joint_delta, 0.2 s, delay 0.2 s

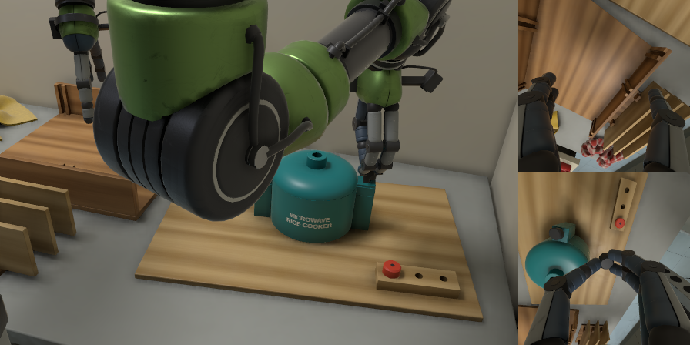R joints 42 -8 110 23 -78 134, 367 -438 982, -13 -1 -99, -99 -7 13, 9, tips 0 -12 144, 12 14 146, -12 15 146. L joints -21 42 40 18 -112 29, 601 -12 986, 8 -2 -100, -99 -11 -7, 126, tips 0 75 145, 12 -74 147, -12 -74 147. Torso joints 816. Base. Camera -244 -228 1340, 85 -8 -52, -7 -100 3

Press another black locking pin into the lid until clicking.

R309527475418562684491t500526486i500476489m500478490 B500500500
